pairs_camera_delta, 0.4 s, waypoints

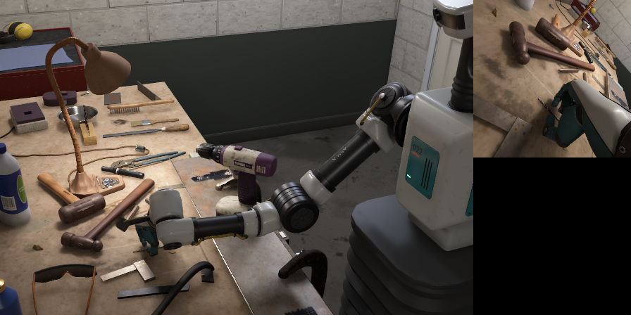R -232 242 1412, -1 87 49, -52 -43 74, 8, tips 18 30 106, 18 63 108, 6 43 74, -10 40 66, -21 39 60. Camera 1800, 1 -88 -48

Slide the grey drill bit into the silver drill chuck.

position x=+0 y=+8 z=+4 grip=+1 thumb thumb_x=+0 thumb_y=+0 thumb_z=+0 index index_x=+0 index_y=+0 index_z=+0 middle middle_x=+0 middle_y=+0 middle_z=+0 ring ring_x=+0 ring_y=+0 ring_z=-1 little little_x=+1 little_y=+0 little_z=+0
